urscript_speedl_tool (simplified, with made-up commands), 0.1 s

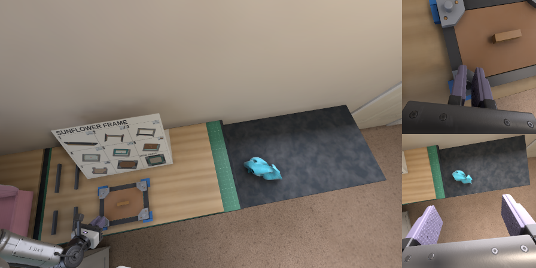R 416 260 -10, -3 85 53, 98 -8 18, 94. L -433 872 -60, 12 79 60, 98 0 -20, 12. Base. Head 10 68. Camera 934, 0 93 37, 100 0 0

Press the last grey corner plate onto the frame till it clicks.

right: speedl(in_tool([0.000, 0.000, 0.000, 0.00, 0.00, 0.00]), a=5)
right: rq_move(0)
left: speedl(in_tool([-0.004, -0.001, 0.004, 0.00, 0.00, 0.00]), a=5)
left: rq_move(238)
set_base([0.000, 0.000, 0.00])
set_head([0.00, 0.00])
